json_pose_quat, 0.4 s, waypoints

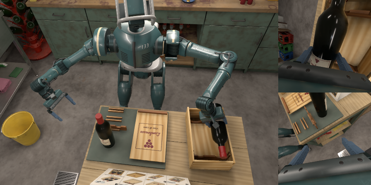R 466 -350 168, 19 54 -82, 94 -33 0, 110. L 451 477 146, -4 49 -87, 6 -87 -49, 76. Base. Camera 1056 194 1158, -60 -12 -79, -13 99 -5
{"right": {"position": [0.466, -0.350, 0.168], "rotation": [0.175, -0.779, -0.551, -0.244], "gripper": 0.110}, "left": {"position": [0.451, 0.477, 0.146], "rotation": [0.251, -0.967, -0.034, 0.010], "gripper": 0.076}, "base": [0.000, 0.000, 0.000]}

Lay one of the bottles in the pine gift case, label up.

{"right": {"position": [0.465, -0.351, 0.168], "rotation": [0.175, -0.778, -0.551, -0.245]}, "left": {"position": [0.451, 0.477, 0.095], "rotation": [0.251, -0.967, -0.034, 0.011], "gripper": 0.066}}
